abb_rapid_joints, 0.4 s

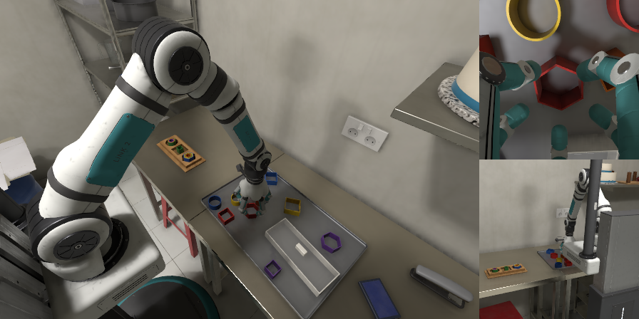R joints 3 39 114 0 27 60, 531 -27 860, 0 0 -100, 45 -89 0, 64, tips 0 -40 147, 38 -13 146, 23 32 146, -23 33 146, -38 -13 147. Torso joints 737. Base. Camera 140 -377 1595, 49 54 -69, 76 -65 3
MoveAbsJ [3.3,38.8,114.1,-0.2,26.9,59.9], vmax, fine, tool0;
g_MoveTo 64.3;
Set_thumb [0.0,-40.1,146.8];
Set_index [37.8,-12.6,146.2];
Set_middle [23.4,32.4,146.2];
Set_ring [-23.5,32.9,146.1];
Set_little [-37.8,-12.6,146.7];
Set_torso [736.9];
Set_base [0.0,0.0,0.0];

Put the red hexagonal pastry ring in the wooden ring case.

MoveAbsJ [3.5,41.5,113.1,-0.3,25.3,59.8], vmax, fine, tool0;
g_MoveTo 64.2;
Set_index [37.9,-12.6,146.2];
Set_middle [23.7,32.9,146.3];
Set_ring [-23.3,32.8,146.1];
Set_little [-37.6,-11.9,146.8];
